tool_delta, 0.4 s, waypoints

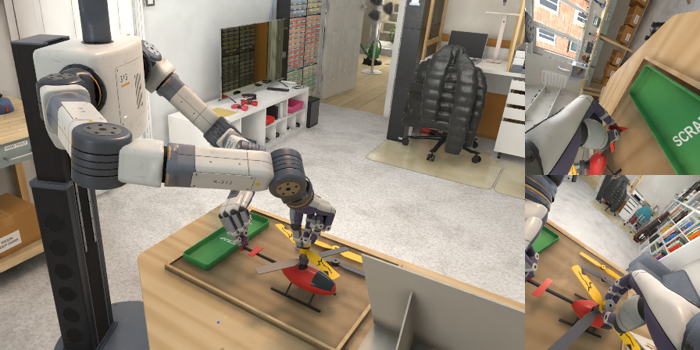R 108 551 856, 0 100 -1, 65 1 76, 18, tips 16 29 124, 24 62 125, 6 62 126, -10 43 56, -22 42 51. L -31 627 957, 33 86 -38, 60 11 79, 0, tips 15 -41 124, 16 -53 126, 6 -45 63, -10 -43 56, -22 -42 51. Base. Camera 1521, 1 42 91, 100 -3 0

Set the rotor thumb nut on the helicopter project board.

R499501501499501410485t499511497i500496498m500494498r500500500l500500500 L501500500500500500500t502489496i502513495m500500500r500500500l500500500 B500500500
